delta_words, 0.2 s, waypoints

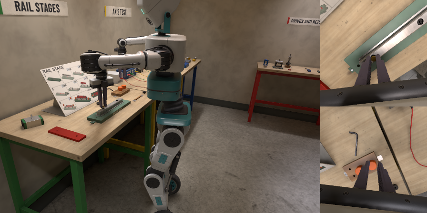R -279 466 1727, 0 100 0, 83 0 56, 22. L -318 517 1233, 0 100 0, 78 0 62, 14. Base. Camera 588, 2 38 92, 100 -5 0

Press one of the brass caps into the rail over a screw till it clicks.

R tipaway 0 L down 11 tipaway 0 close 14 B500500500
